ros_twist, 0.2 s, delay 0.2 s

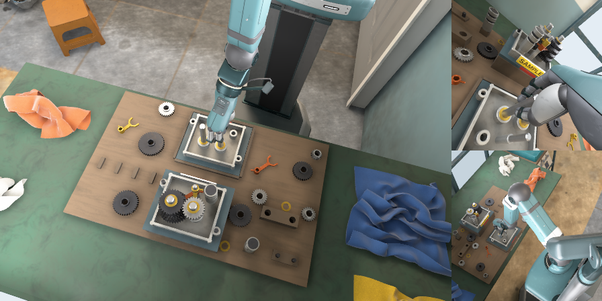R 517 -53 126, 0 0 -100, 99 -15 0, 8, tips 15 35 124, 23 58 125, 6 59 125. Base. Camera 864 81 858, -38 -13 -92, -38 93 3

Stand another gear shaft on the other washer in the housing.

twist: {linear: {x: 0.000, y: 0.000, z: -0.035}, angular: {x: 0.00, y: 0.00, z: 0.00}}
gripper: {position: 0.000}
thumb: {thumb_x: 0.000, thumb_y: 0.000, thumb_z: 0.000}
index: {index_x: 0.000, index_y: 0.000, index_z: 0.000}
middle: {middle_x: 0.000, middle_y: 0.000, middle_z: 0.000}
cmd_vel: {linear: {x: 0.000, y: 0.000}, angular: {z: 0.00}}
